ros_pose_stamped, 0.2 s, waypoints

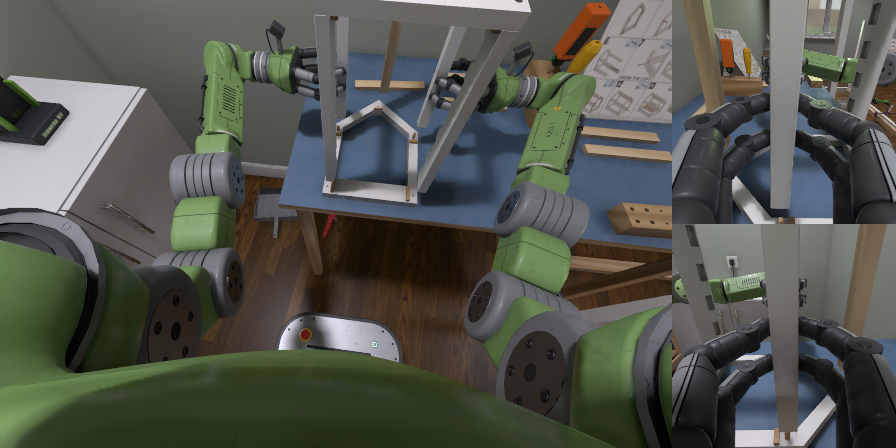R 624 -143 175, 1 100 0, 100 -1 0, 14, tips 19 -15 146, 18 16 146, -18 16 146, -18 -14 146. L 627 63 177, -1 -100 0, -100 1 0, 14, tips 18 15 146, 18 -16 146, -18 -16 146, -18 14 145. Base. Camera 97 2 550, 43 6 -90, 13 -99 -1
right_pose: {position: {x: 0.6240, y: -0.1431, z: 0.1748}, orientation: {x: -0.501, y: -0.497, z: -0.505, w: 0.497}}
right_gripper: {position: 0.0144}
right_thumb: {thumb_x: 0.0188, thumb_y: -0.0146, thumb_z: 0.1458}
right_index: {index_x: 0.0184, index_y: 0.0158, index_z: 0.1463}
right_middle: {middle_x: -0.0184, middle_y: 0.0162, middle_z: 0.1457}
right_ring: {ring_x: -0.0184, ring_y: -0.0143, ring_z: 0.1456}
left_pose: {position: {x: 0.6266, y: 0.0633, z: 0.1770}, orientation: {x: 0.498, y: -0.504, z: 0.497, w: 0.501}}
left_gripper: {position: 0.0144}
left_thumb: {thumb_x: 0.0185, thumb_y: 0.0147, thumb_z: 0.1459}
left_index: {index_x: 0.0184, index_y: -0.0157, index_z: 0.1461}
left_middle: {middle_x: -0.0184, middle_y: -0.0161, middle_z: 0.1457}
left_ring: {ring_x: -0.0184, ring_y: 0.0144, ring_z: 0.1455}
base: {forward: 0.0000, left: 0.0000, turn_left: 0.000}

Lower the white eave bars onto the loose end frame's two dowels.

right_pose: {position: {x: 0.6237, y: -0.1386, z: 0.1761}, orientation: {x: -0.505, y: -0.496, z: -0.501, w: 0.499}}
right_gripper: {position: 0.0000}
right_thumb: {thumb_x: 0.0184, thumb_y: 0.0246, thumb_z: 0.1184}
right_index: {index_x: 0.0174, index_y: -0.0373, index_z: 0.1004}
right_middle: {middle_x: -0.0194, middle_y: -0.0357, middle_z: 0.1037}
right_ring: {ring_x: -0.0194, ring_y: 0.0357, ring_z: 0.1036}
left_pose: {position: {x: 0.6264, y: 0.0688, z: 0.1773}, orientation: {x: 0.499, y: -0.501, z: 0.496, w: 0.504}}
left_gripper: {position: 0.0006}
left_thumb: {thumb_x: 0.0188, thumb_y: -0.0243, thumb_z: 0.1193}
left_index: {index_x: 0.0184, index_y: 0.0373, index_z: 0.1011}
left_middle: {middle_x: -0.0184, middle_y: 0.0358, middle_z: 0.1007}
left_ring: {ring_x: -0.0184, ring_y: -0.0346, ring_z: 0.1064}
base: {forward: 0.0000, left: 0.0005, turn_left: 0.001}
